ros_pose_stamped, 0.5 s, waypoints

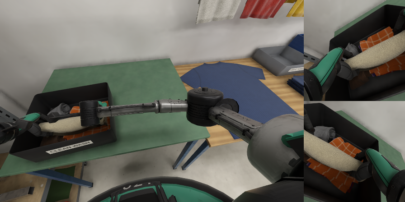R 421 176 933, 1 18 -98, 100 8 2, 16, tips 17 28 124, 24 59 125, 7 59 125, -10 41 59, -21 41 54. L 404 355 936, 5 -17 -98, -100 -9 -3, 17, tips 14 -28 124, 24 -60 126, 6 -60 125, -10 -42 59, -21 -41 53. Base. Head -11 49. Camera 89 -15 1411, 63 -13 -77, -20 -98 1
right_pose: {position: {x: 0.4207, y: 0.1759, z: 0.9328}, orientation: {x: -0.675, y: -0.733, z: -0.068, w: 0.056}}
right_gripper: {position: 0.0159}
right_thumb: {thumb_x: 0.0166, thumb_y: 0.0280, thumb_z: 0.1245}
right_index: {index_x: 0.0238, index_y: 0.0590, index_z: 0.1253}
right_middle: {middle_x: 0.0065, middle_y: 0.0588, middle_z: 0.1252}
right_ring: {ring_x: -0.0096, ring_y: 0.0414, ring_z: 0.0591}
right_little: {little_x: -0.0213, little_y: 0.0405, little_z: 0.0539}
left_pose: {position: {x: 0.4039, y: 0.3550, z: 0.9357}, orientation: {x: 0.733, y: -0.674, z: 0.077, w: 0.049}}
left_gripper: {position: 0.0169}
left_thumb: {thumb_x: 0.0140, thumb_y: -0.0281, thumb_z: 0.1242}
left_index: {index_x: 0.0236, index_y: -0.0603, index_z: 0.1257}
left_middle: {middle_x: 0.0064, middle_y: -0.0596, middle_z: 0.1254}
left_ring: {ring_x: -0.0099, ring_y: -0.0415, ring_z: 0.0587}
left_little: {little_x: -0.0214, little_y: -0.0410, little_z: 0.0533}
base: {forward: 0.0000, left: 0.0000, turn_left: 0.000}
head: {pan: -0.199, tilt: 0.848}

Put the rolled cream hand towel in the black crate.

right_pose: {position: {x: 0.4266, y: 0.1765, z: 0.9209}, orientation: {x: -0.674, y: -0.733, z: -0.069, w: 0.056}}
right_gripper: {position: 0.0013}
right_thumb: {thumb_x: 0.0152, thumb_y: 0.0347, thumb_z: 0.1229}
right_index: {index_x: 0.0232, index_y: 0.0552, index_z: 0.1241}
right_middle: {middle_x: 0.0063, middle_y: 0.0561, middle_z: 0.1240}
right_ring: {ring_x: -0.0097, ring_y: 0.0408, ring_z: 0.0594}
right_little: {little_x: -0.0210, little_y: 0.0400, little_z: 0.0543}
left_pose: {position: {x: 0.4089, y: 0.3554, z: 0.9234}, orientation: {x: 0.733, y: -0.674, z: 0.077, w: 0.048}}
left_gripper: {position: 0.0020}
left_thumb: {thumb_x: 0.0154, thumb_y: -0.0348, thumb_z: 0.1227}
left_index: {index_x: 0.0231, index_y: -0.0570, index_z: 0.1248}
left_middle: {middle_x: 0.0061, middle_y: -0.0565, middle_z: 0.1244}
left_ring: {ring_x: -0.0101, ring_y: -0.0418, ring_z: 0.0584}
left_little: {little_x: -0.0210, little_y: -0.0404, little_z: 0.0536}
base: {forward: 0.0001, left: 0.0000, turn_left: 0.000}
